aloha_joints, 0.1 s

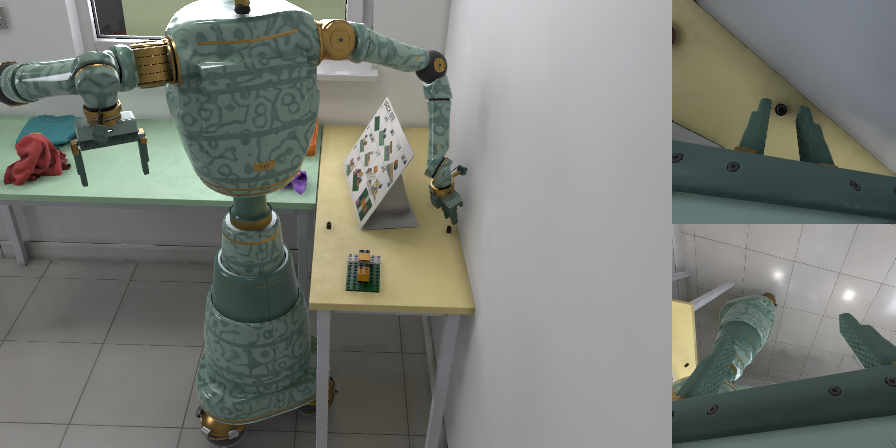R joints 112 77 -90 114 151 -133 87, 361 -391 527, 1 0 -100, 0 -100 0, 110. L joints 19 75 -81 84 51 -46 149, 192 589 58, -2 34 -94, 100 3 -1, 28. Torso joints 477. Base. Camera 1621 -495 1233, -74 36 -57, 42 91 2
[0.332, 1.305, -1.414, 1.473, 0.899, -0.807, 2.608, 0.25, 1.959, 1.347, -1.575, 1.983, 2.642, -2.327, 1.523, 1.00, 0.477, 0.000, 0.000, 0.000]

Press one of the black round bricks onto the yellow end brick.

[0.332, 1.307, -1.414, 1.474, 0.897, -0.808, 2.609, 0.25, 1.959, 1.348, -1.575, 1.984, 2.642, -2.327, 1.523, 1.00, 0.477, 0.000, 0.000, 0.000]
